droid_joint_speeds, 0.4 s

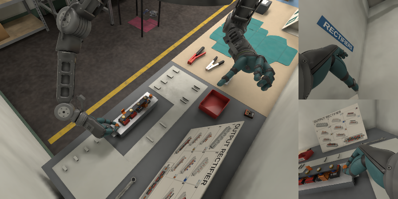R joints 26 47 -56 52 139 -64 -57, 430 -301 58, -43 65 -63, 83 55 1, 3, tips 17 33 125, 16 58 125, 7 45 63, -10 43 56. L joints -25 3 -15 134 33 -1 7, 460 92 445, 77 -62 -15, -50 -44 -75, 96, tips 15 12 123, 21 -106 124, 4 -106 125, -13 -107 122. Torso joints 536. Base. Camera 800 -137 805, -58 -2 -81, -7 100 3

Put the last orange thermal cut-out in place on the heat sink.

[0.00, 0.00, 0.00, -0.01, 0.00, -0.01, 0.00, 0.83, -0.002, -0.022, -0.002, -0.003, 0.023, 0.000, 0.000, -0.003, 0.018, 0.000, -0.001, 0.011, 0.00, -0.01, -0.01, 0.00, 0.00, 0.00, 0.00, 0.00, 0.000, 0.000, 0.000, 0.000, 0.000, 0.000, 0.000, 0.000, 0.000, 0.000, 0.000, 0.000, 0.000, 0.000, 0.000, 0.000]
